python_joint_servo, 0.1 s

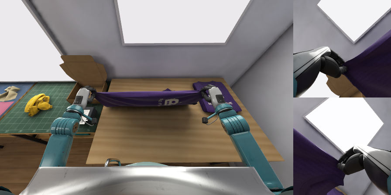R joints -14 28 4 123 -2 -22 30, 479 -323 267, 74 1 -67, 67 1 74, 0, tips 18 45 121, 22 60 126, 4 59 126. L joints -13 16 6 126 6 -25 11, 473 299 265, 74 1 -68, -68 0 -74, 0, tips 17 -44 121, 21 -59 125, 4 -57 125. Torso joints 400. Base. Head 0 52. Camera 115 0 689, 62 0 -79, 0 -100 0
right.servo_j([-0.239, 0.496, 0.076, 2.153, -0.031, -0.391, 0.531])
right.gripper.move(0.000)
right.move_thumb(0.018, 0.045, 0.121)
right.move_index(0.022, 0.060, 0.126)
right.move_middle(0.004, 0.059, 0.126)
left.servo_j([-0.228, 0.277, 0.105, 2.195, 0.100, -0.439, 0.200])
left.gripper.move(0.000)
left.move_thumb(0.017, -0.044, 0.121)
left.move_index(0.021, -0.059, 0.125)
left.move_middle(0.004, -0.057, 0.125)
torso.move(0.400)
base.move(0.000, 0.000, 0.000)
head.move(0.000, 0.908)

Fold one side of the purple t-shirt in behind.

right.servo_j([-0.322, 0.478, 0.107, 2.187, -0.042, -0.356, 0.529])
right.move_thumb(0.021, 0.074, 0.104)
right.move_index(0.019, 0.033, 0.112)
right.move_middle(0.005, 0.044, 0.118)
left.servo_j([-0.307, 0.270, 0.121, 2.233, 0.098, -0.408, 0.200])
left.move_thumb(0.020, -0.073, 0.104)
left.move_index(0.020, -0.032, 0.112)
left.move_middle(0.005, -0.045, 0.118)
